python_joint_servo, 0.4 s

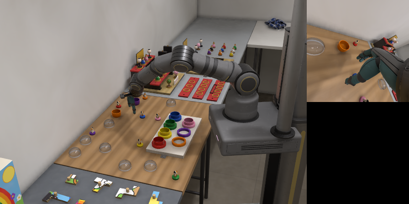R joints -5 62 -42 85 9 22 56, 521 -287 71, -1 0 -100, 26 -97 0, 66, tips 13 0 105, 17 79 106, 4 78 106. Torso joints 552. Base. Camera 455 1305 936, -2 -89 -46, -100 4 -3
arm.servo_j([-0.095, 1.090, -0.733, 1.477, 0.158, 0.392, 0.974])
arm.gripper.move(0.066)
arm.move_thumb(0.013, 0.000, 0.105)
arm.move_index(0.017, 0.079, 0.106)
arm.move_middle(0.004, 0.078, 0.106)
torso.move(0.552)
base.move(0.000, 0.000, 0.000)

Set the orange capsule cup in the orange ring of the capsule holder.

arm.servo_j([0.255, 1.294, -0.500, 0.902, 0.120, 0.477, 0.660])
arm.move_thumb(0.013, -0.001, 0.105)
arm.move_middle(0.004, 0.079, 0.106)
